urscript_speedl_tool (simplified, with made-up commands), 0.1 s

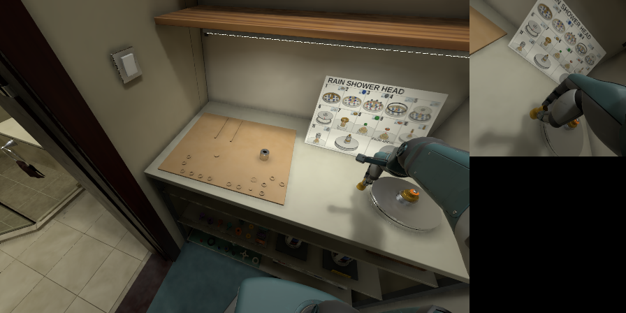R 417 460 350, 0 100 0, 56 0 83, 4, tips 15 32 124, 16 58 125, 7 45 63. Base. Camera 581, 0 71 70, 100 0 0

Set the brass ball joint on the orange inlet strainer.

speedl(in_tool([-0.200, 0.123, -0.037, 0.00, -0.01, 0.45]), a=5)
rq_move(255)
set_thumb([0.000, 0.000, 0.000])
set_index([0.000, 0.000, 0.000])
set_middle([0.000, 0.000, 0.000])
set_base([0.000, 0.000, 0.00])
